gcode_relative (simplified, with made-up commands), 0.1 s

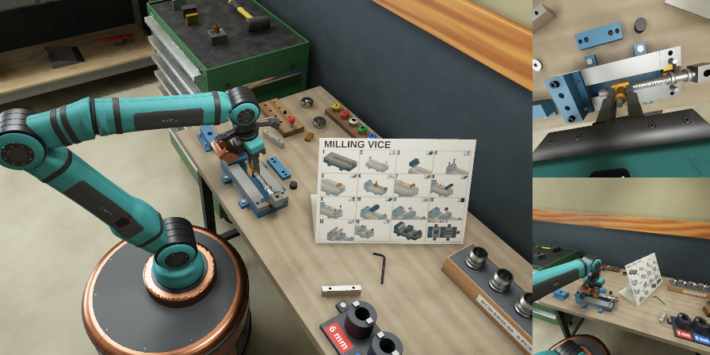R 335 -57 924, 15 1 -99, -1 -100 -1, 18. Camera -142 -941 1842, 36 62 -70, 87 -50 1

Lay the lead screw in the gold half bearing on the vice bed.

G91 G1 X0.1 Y0.1 Z-2.0 A-0.3 B0.6 C-0.5 S0.0
